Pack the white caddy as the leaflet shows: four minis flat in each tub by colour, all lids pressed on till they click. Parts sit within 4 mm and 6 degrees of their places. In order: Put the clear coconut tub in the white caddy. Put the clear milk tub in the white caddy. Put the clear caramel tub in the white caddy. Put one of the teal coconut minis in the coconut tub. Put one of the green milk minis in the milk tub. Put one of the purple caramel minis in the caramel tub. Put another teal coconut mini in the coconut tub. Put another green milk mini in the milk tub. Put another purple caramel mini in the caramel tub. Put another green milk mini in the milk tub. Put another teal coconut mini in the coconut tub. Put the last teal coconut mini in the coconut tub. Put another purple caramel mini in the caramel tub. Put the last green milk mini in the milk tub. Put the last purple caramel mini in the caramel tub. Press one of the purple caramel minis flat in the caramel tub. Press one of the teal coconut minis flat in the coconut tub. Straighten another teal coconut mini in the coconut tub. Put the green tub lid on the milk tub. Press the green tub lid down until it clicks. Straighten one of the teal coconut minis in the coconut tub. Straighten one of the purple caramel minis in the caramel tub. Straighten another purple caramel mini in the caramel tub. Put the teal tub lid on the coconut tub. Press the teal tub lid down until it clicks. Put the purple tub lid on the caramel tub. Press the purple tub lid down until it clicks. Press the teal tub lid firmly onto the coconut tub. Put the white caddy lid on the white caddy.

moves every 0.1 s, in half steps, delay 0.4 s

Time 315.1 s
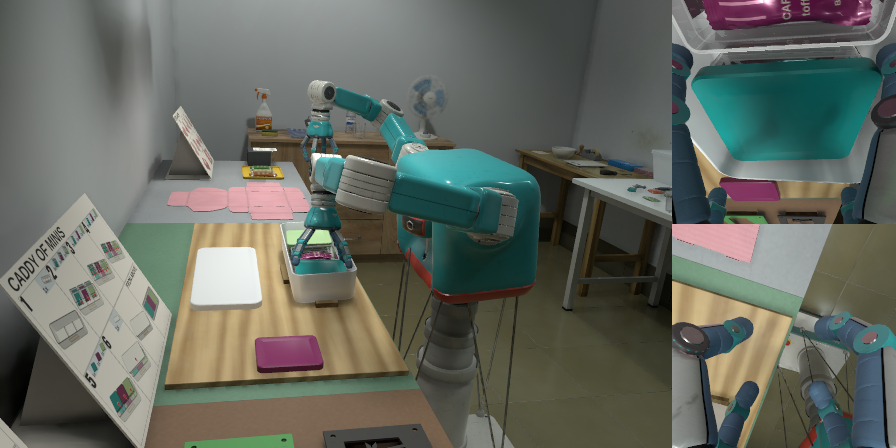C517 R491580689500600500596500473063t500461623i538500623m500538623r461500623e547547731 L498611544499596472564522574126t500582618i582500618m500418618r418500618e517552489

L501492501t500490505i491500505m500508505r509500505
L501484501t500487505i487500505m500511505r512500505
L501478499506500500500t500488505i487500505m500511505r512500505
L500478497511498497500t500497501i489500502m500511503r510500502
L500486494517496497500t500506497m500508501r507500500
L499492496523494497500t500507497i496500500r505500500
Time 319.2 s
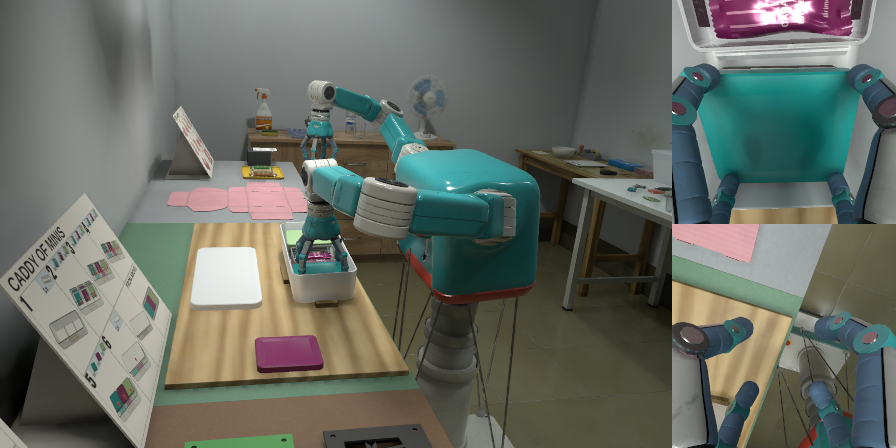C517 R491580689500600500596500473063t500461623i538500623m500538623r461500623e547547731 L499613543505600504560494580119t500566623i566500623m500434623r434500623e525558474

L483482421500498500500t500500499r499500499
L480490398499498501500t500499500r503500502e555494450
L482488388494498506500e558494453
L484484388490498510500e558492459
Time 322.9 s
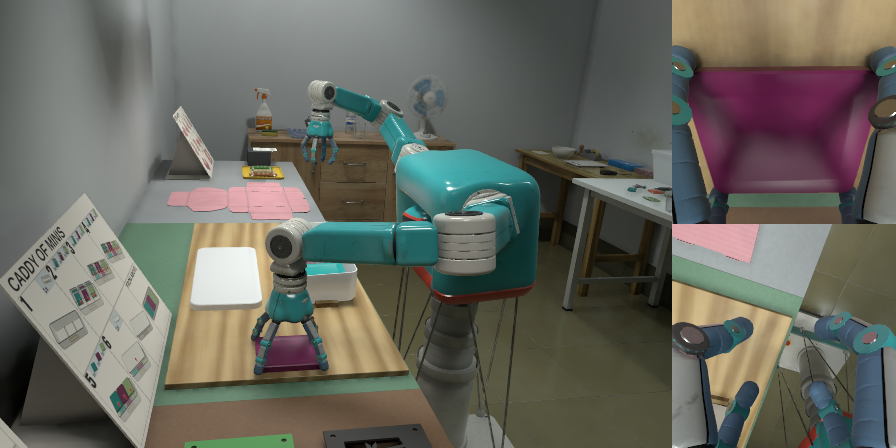C517 R491580689500600500596500473063t500461623i538500623m500538623r461500623e547547731 L485627474500600500557500583126t500580619i580500619m500420619r421500619e554564451

L501482501
L501454504r510500504
L500428511
L501416524
L504420544
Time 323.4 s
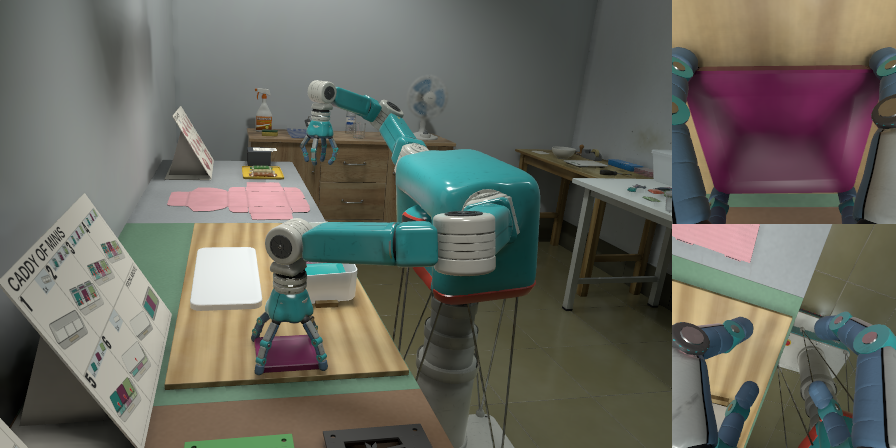C517 R491580689500600500596500473063t500461623i538500623m500538623r461500623e547547731 L485627474500600500556500583126t500579619i579500619m500422620r423500620e554564451

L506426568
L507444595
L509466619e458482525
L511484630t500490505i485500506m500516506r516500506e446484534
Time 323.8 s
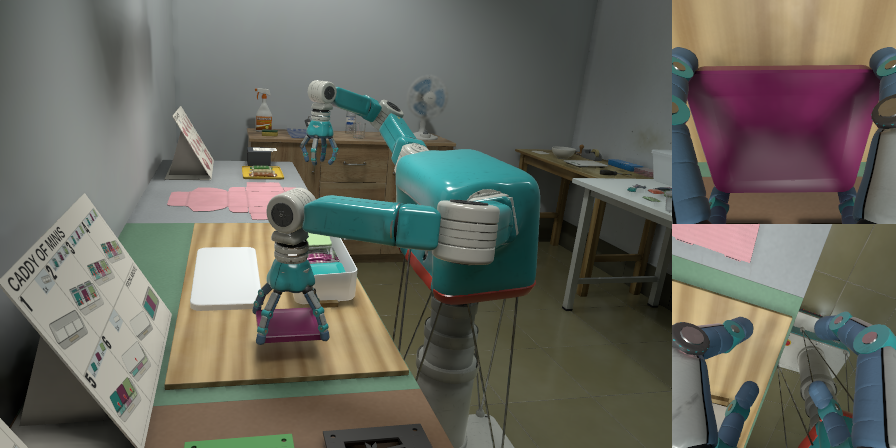C517 R491580689500600500596500473063t500461623i538500623m500538623r461500623e547547731 L486612478500600500556500583126t500579619i579500619m500422620r423500620e554560452

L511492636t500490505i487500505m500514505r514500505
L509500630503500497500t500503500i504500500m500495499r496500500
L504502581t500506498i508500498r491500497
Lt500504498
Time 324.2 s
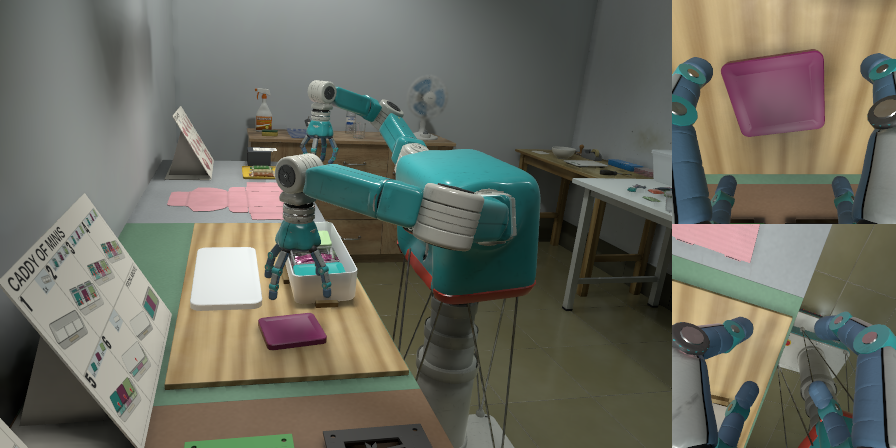C517 R491580689500600500596500473063t500461623i538500623m500538623r461500623e547547731 L488602500500600499556501583126t500573622i569500623m500432624r431500623e548555456

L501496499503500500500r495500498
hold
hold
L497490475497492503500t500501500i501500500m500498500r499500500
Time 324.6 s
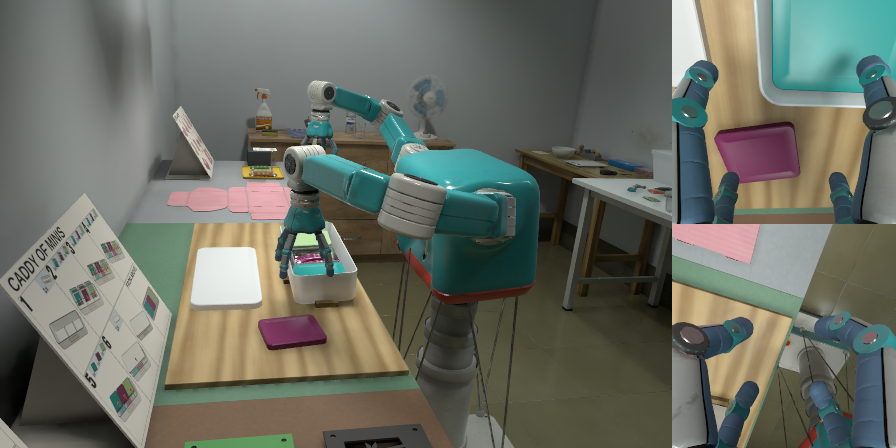C517 R491580689500600500596500473063t500461623i538500623m500538623r461500623e547547731 L489602522501600500556499583126t500573623i569500624m500432625r432500625e535554465

L494482443496484504500t500510495i510500495m500490495r491500495
L487490414497480503500t500514492i514500492m500486492r486500492
L482506400500476500500
L483532412501482499500
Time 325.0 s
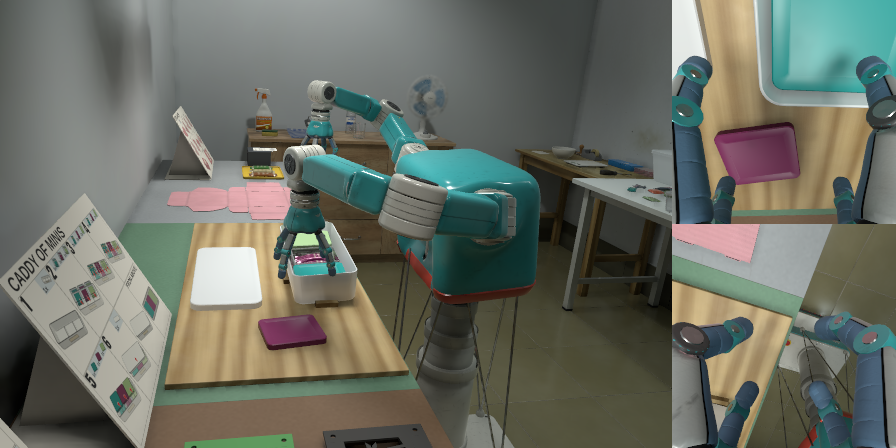C517 R491580689500600500596500473063t500461623i538500623m500538623r461500623e547547731 L489602521501600501556499583126t500572623i571500623m500429624r428500623e535554465

L490552439500490500500m500497497
L496558467r499500499
L500550486
L501528496
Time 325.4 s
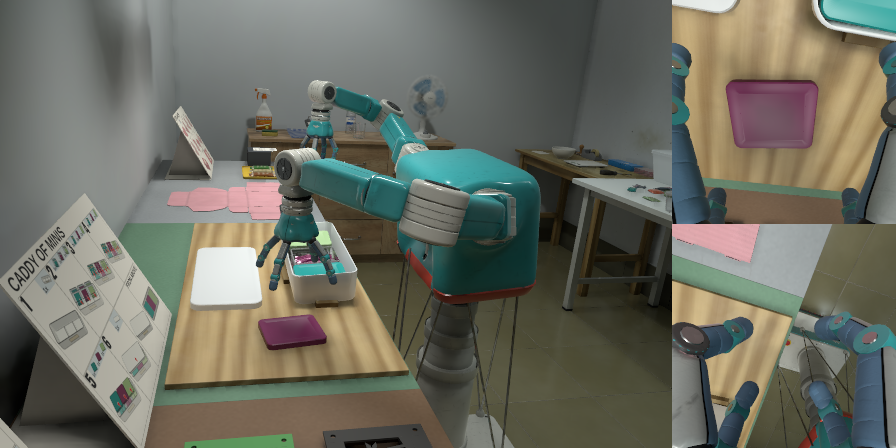C517 R491580689500600500596500473063t500461623i538500623m500538623r461500623e547547731 L485602502500600500541500591126t500584616i584500617m500416617r416500617e543555459

L500506500
hold
hold
L506510497500502500500
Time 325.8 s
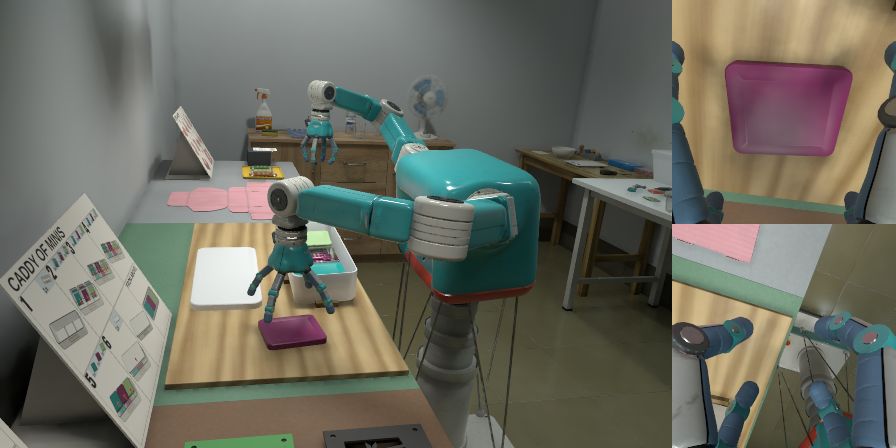C517 R491580689500600500596500473063t500461623i538500623m500538623r461500623e547547731 L484614496500600500539500592126t500586615i586500615m500415615r415500615e545560456

L510524493500506500500
L508534492500506500500
L506536494500504500500e503508497
L504530499500504500500
L503524500
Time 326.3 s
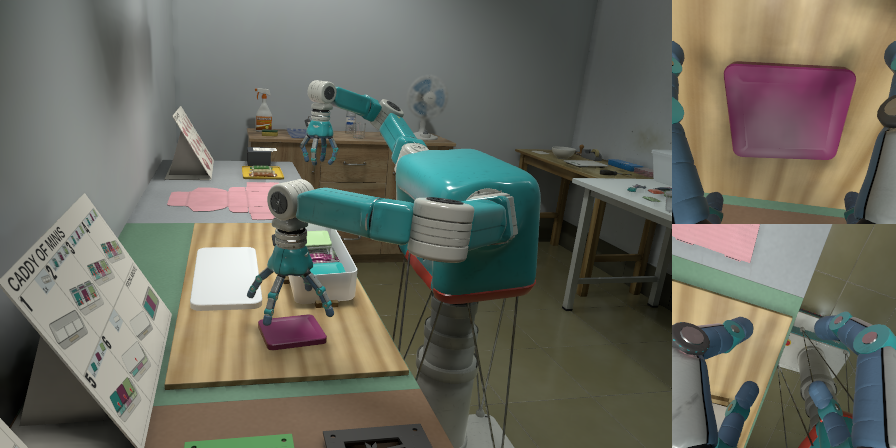C517 R491580689500600500596500473063t500461623i538500623m500538623r461500623e547547731 L484616496500600500540500592126t500586615i586500615m500414615r415500615e545561456

L503522500
L501518499
L500508500
hold
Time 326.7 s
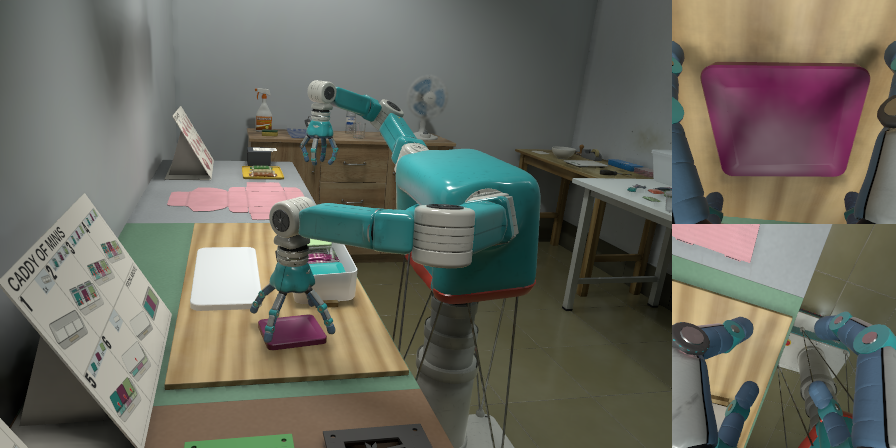C517 R491580689500600500596500473063t500461623i538500623m500538623r461500623e547547731 L485623494500600500543500590126t500586615i586500615m500414615r415500615e546563455

hold
Lt500495503i494500504m500503503r505500503
Lt500487508i486500508m500511507r512500508
Lm500512507r512500507
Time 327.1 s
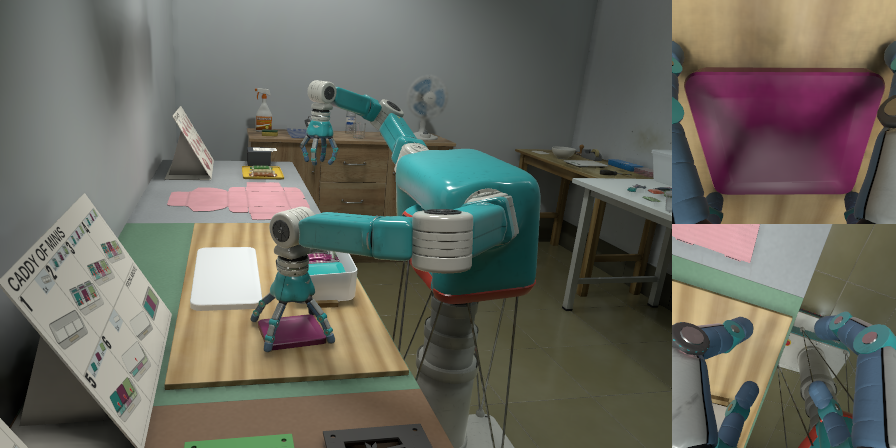C517 R491580689500600500596500473063t500461623i538500623m500538623r461500623e547547731 L485627494500600500543500590126t500586615i586500615m500414615r415500615e546565455

Lt500490505i494500503m500511506r510500505
Lt500501499m500503501r505500502
Lt500498500i491500504m500509504r510500504
Lt500494502i484500506m500514506r516500506
Lt500492503i483500506m500515505
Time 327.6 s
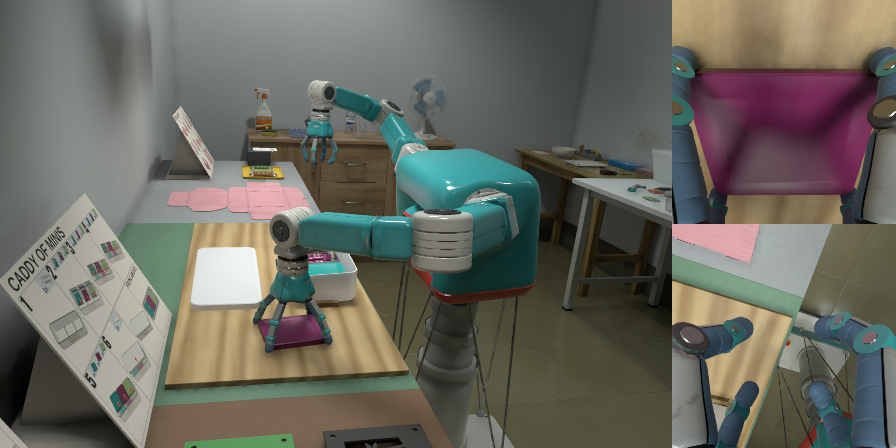C517 R491580689500600500596500473063t500461623i538500623m500538623r461500623e547547731 L485627494500600500543500590126t500578620i579500620m500420619r419500619e546565455

Lm500514505r516500506
hold
Lm500513505
L503498500
L503496500t500492503
L503490500
L501484501
L500480500
L500476500i486501505m500512505r516501506
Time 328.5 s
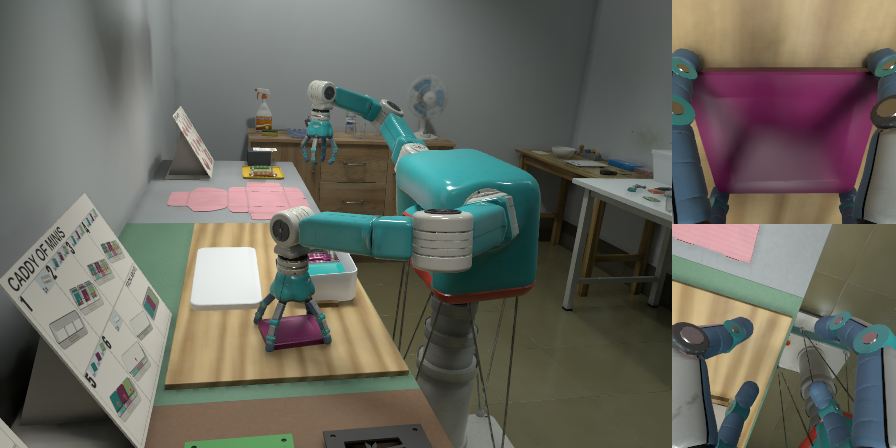C517 R491580689500600500596500473063t500461623i538500623m500538623r461500623e547547731 L485627494500600500544500590126t500578620i578500620m500422620r421500619e546565455

L500476500
L501482501
L503490500
Li486501505r516501506
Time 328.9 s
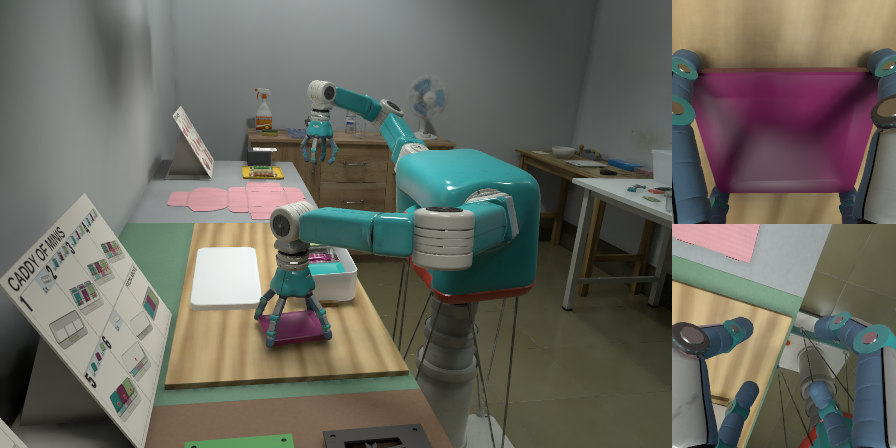C517 R491580689500600500596500473063t500461623i538500623m500538623r461500623e547547731 L485624494500600500543500590126t500578620i577500620m500422620r421500619e546564455

Li486501505r516501506
L500496500i486501505r516501506
L501492501i486502505r516502506
L501468504i486502505m499512505r516502506
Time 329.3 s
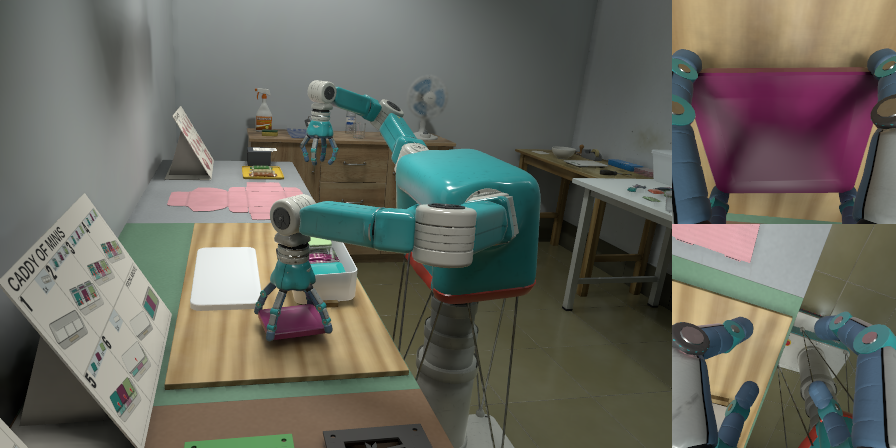C517 R491580689500600500596500473063t500461623i538500623m500538623r461500623e547547731 L486621494500600500543500590126t500578620i577500620m500421620r421500619e547562455

L501442507i486502505m499512505r516502506
L501428518i486502505m499512505r516502506
L503424534i486502505m499512505r516502506
L506430559500502500500i486502505m499512505r516502506
L509442582500504500500i487502505m499512505r516502506e465472530
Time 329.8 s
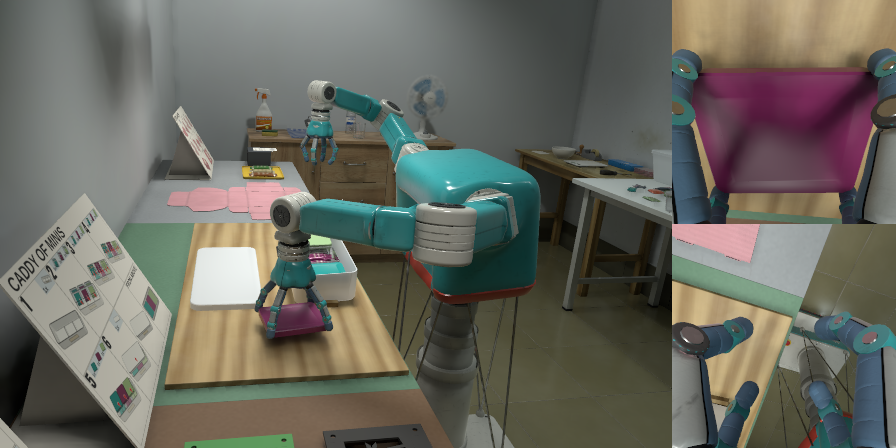C517 R491580689500600500596500473063t500461623i538500623m500538623r461500623e547547731 L486619494500600500543500590126t500578620i577500620m500421620r421500620e547561455

L509464605503508497500i487502505m499512505r516502506e453478538
L507486617506508494500t500491504i487502505m499512505r516502506
L507498623507508493500i486502505m499512505r516502506
L509498624506510494500i486502505m499512505r516502506
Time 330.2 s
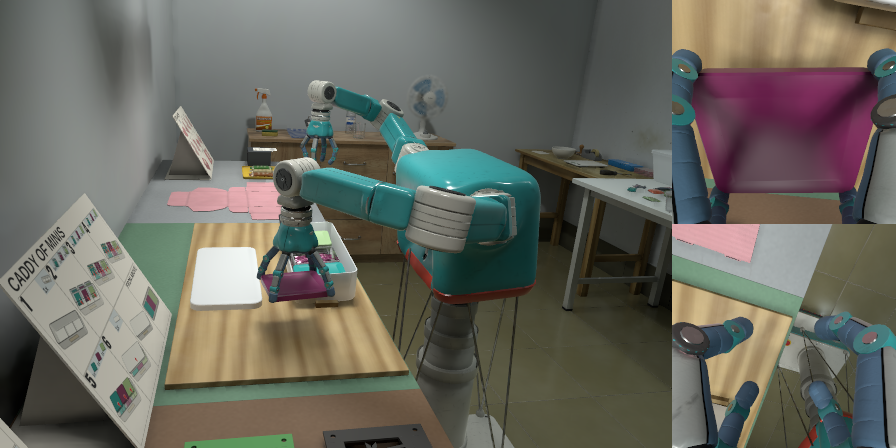C517 R491580689500600500596500473063t500461623i538500623m500538623r461500623e547547731 L486603502500600500544500590126t500578620i577500620m500421620r421500620e544556458

L511496627503510497500i487502505m499512504r516502506
L513494626501508501500i487502505m499512504r516502506
L514498624501508501500i487502505m499512504r517502506e448492583
L513506617501506501500i487502505m499511505r517502506e453494586
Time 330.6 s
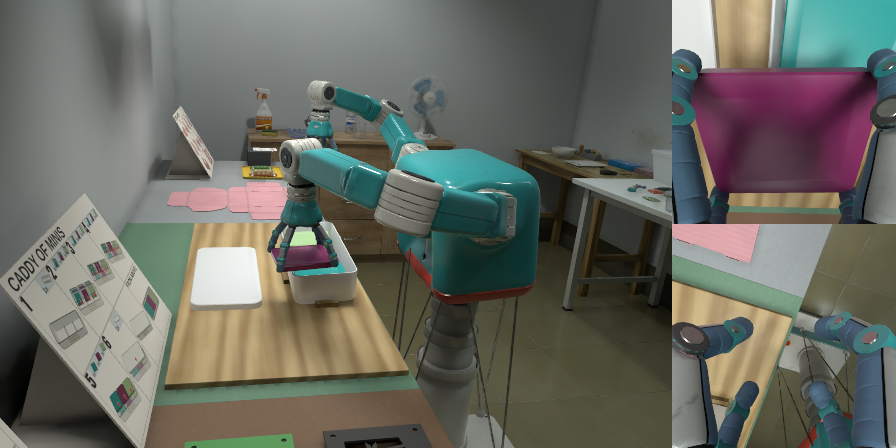C517 R491580689500600500596500473063t500461623i538500623m500538623r461500623e547547731 L488599527503600503549496587126t500578620i577500620m500421620r421500620e532553468

L511520588501504501500i487502505m499511505r516502506e467500566
L508526554500504500500i487502505m499511505r516502506e480510540
L506518525i487502505m499512505r516502506
Li487502505m499512504r516502506
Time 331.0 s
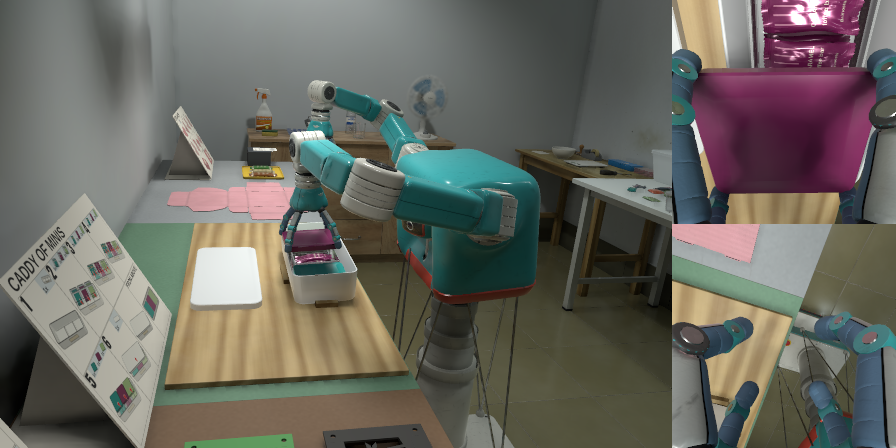C517 R491580689500600500596500473063t500461623i538500623m500538623r461500623e547547731 L492599554505600503555495583126t500578620i577500620m500421619r421500620e519552486

L501496501501500501500i487502505m499512504r516502506
L501496499i487502505m499511504r516502506
Li487503505m499511505r516502506
L501498501501500499500i487503505m499511505r516503506
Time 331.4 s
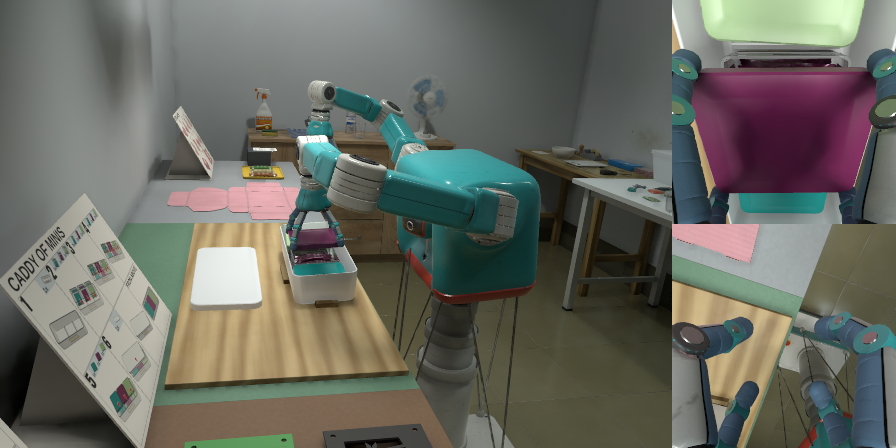C517 R491580689500600500596500473063t500461623i538500623m500538623r461500623e547547731 L493604568505600503557495582126t500577620i577500620m500421620r421500620e513553497

L501500504i487503505m499511505r516503506
L503508503i487503505m499511504r516503506
L504518501i487503505m499511504r516503506
L504526501i487503505m499511504r516503506
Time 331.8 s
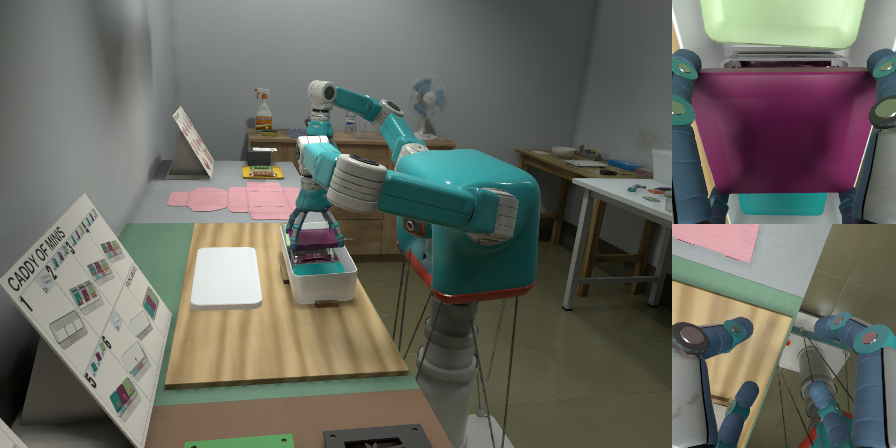C517 R491580689500600500596500473063t500461623i538500623m500538623r461500623e547547731 L493604568504600503557495582126t500577620i577500620m500421619r421500620e513553497

L501526501i487503505m499511504r516503506
L501522501i487503505m499511505r516503506
L503516500i487503505m499511505r516503506
Li487503505m499511505r516503506
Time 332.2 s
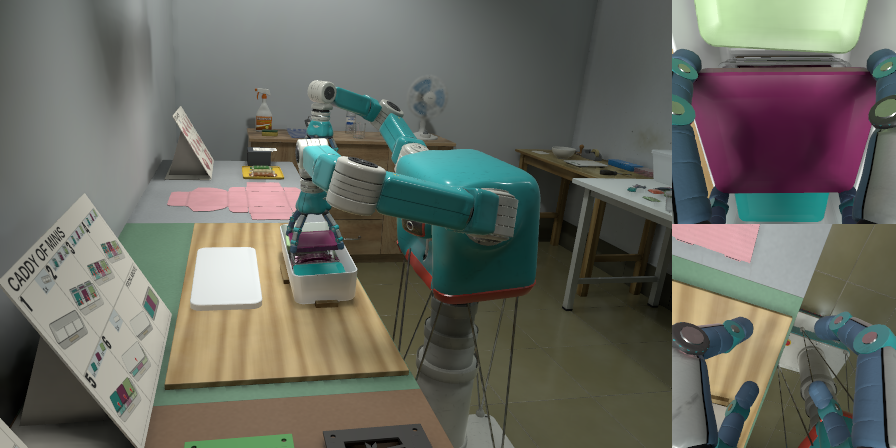C517 R491580689500600500596500473063t500461623i538500623m500538623r461500623e547547731 L494606569505600504557494582126t500577620i577500620m500421619r421500620e513555497

Li487503505m499511505r516503506
Lt499491503i487503505m499511504r516503506
Li487503505m499511504r516503506
L501498501i487503505m499511504r516503506
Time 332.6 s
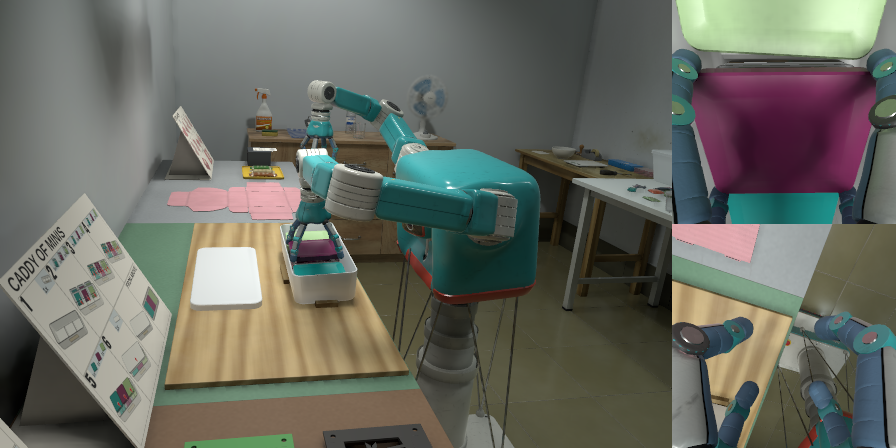C517 R491580689500600500596500473063t500461623i538500623m500538623r461500623e547547731 L494612569505600504557494582126t500577620i577500620m500421619r421500620e512558497

Li487503505m499511504r516503506
Li487503505m499511505r516503506
L503496500i487503505m499511505r516503506
Li487503505m499511505r516503506
Li487503505m499511505r516503506
Li487503504m499511504r517503506
Lt500493503i490502504m499508504r512502505
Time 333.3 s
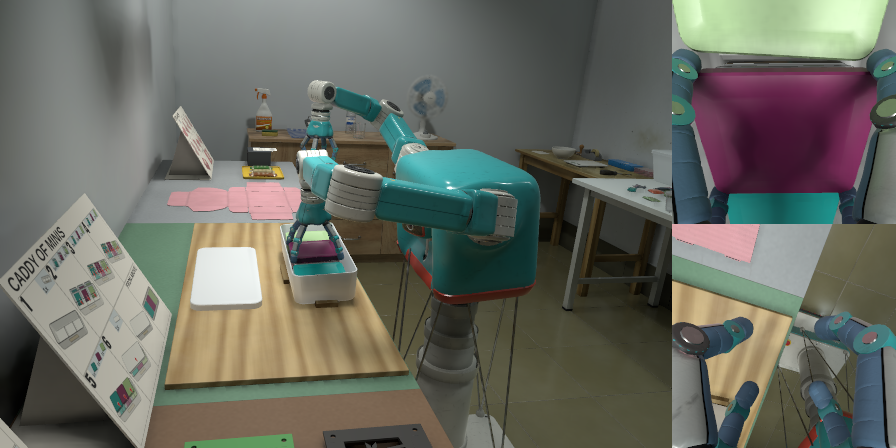C517 R491580689500600500596500473063t500461623i538500623m500538623r461500623e547547731 L494612569505600504557494582126t500577620i577500620m500421619r421500620e512558497

Lt500498501i497501501m500503501r504501502
Lt500501500i501500500m500499500r499500500
Lt500502499i502500499m500498499r498500499
Lt500503498i503500498m500497498r497500498
Lt500503498r498500498
Lt500502498i502500498
Lt500502499i502500499
Li502500499
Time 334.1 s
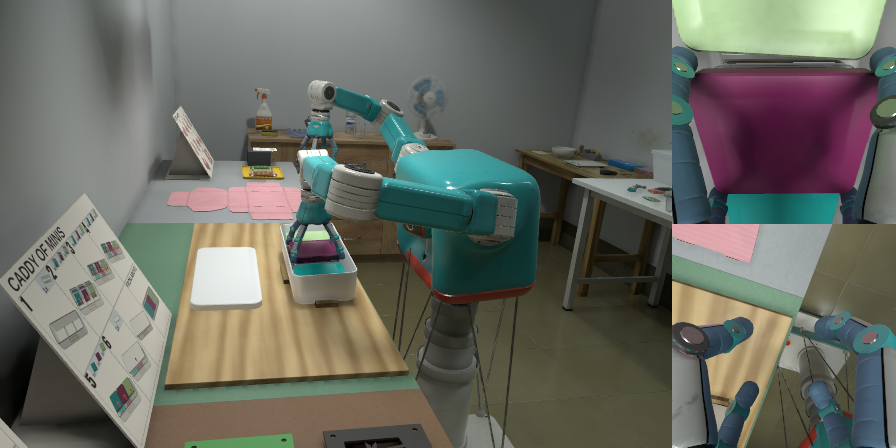C517 R491580689500600500596500473063t500461623i538500623m500538623r461500623e547547731 L494612569505600504557494582126t500579619i580500619m500419619r419500618e512558497

L500490500
L501482501
L499474507
L496470516
L494468520
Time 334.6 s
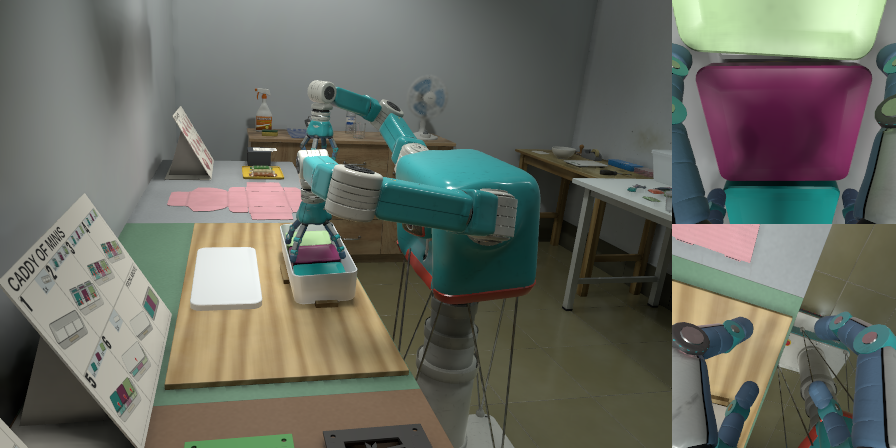C517 R491580689500600500596500473063t500461623i538500623m500538623r461500623e547547731 L494612569505600504557494582126t500582617i582500617m500417617r417500617e512558497

L497470517
L499482510
L500492503
hold
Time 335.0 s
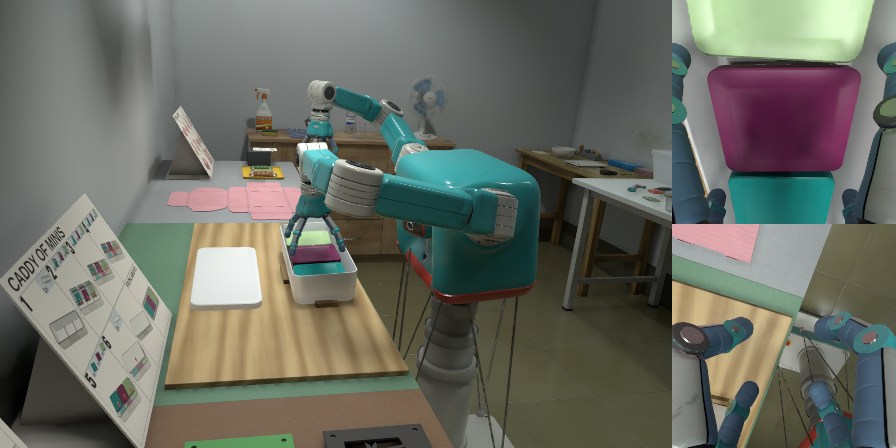C517 R491580689500600500596500473063t500461623i538500623m500538623r461500623e547547731 L493607571505600504557494582126t500583617i583500617m500417617r417500617e512556499

hold
L503500497t500491505i492500505m500509505r508500505
L504502493t500488506i488500506m500513506r511500506
L504504490t500488505i488500505r511500505
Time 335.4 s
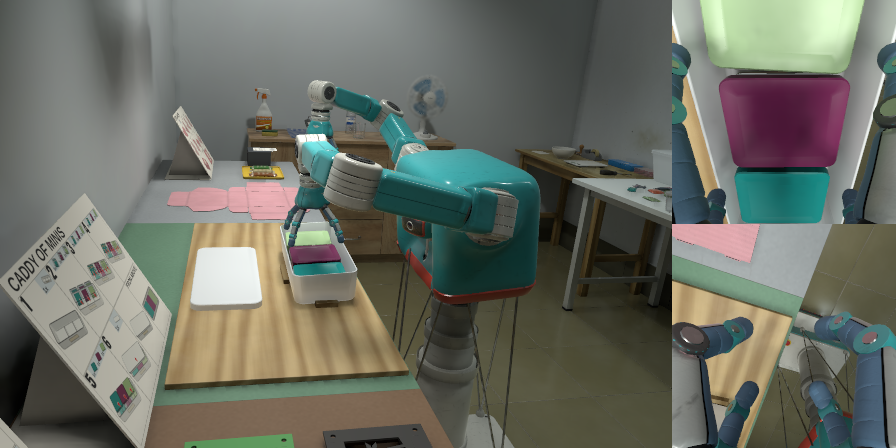C517 R491580689500600500596500473063t500461623i538500623m500538623r461500623e547547731 L493604573505600504557494582126t500583617i583500617m500417617r417500617e512554501

L504502490t500492502i488500503m500511503r511500503
L503502492t500495501m500508501r509500502
L503502492i494500500r507500501
L504504490t500497500i497500500m500503500
L504504490t500498501i494500501m500506501r507500501
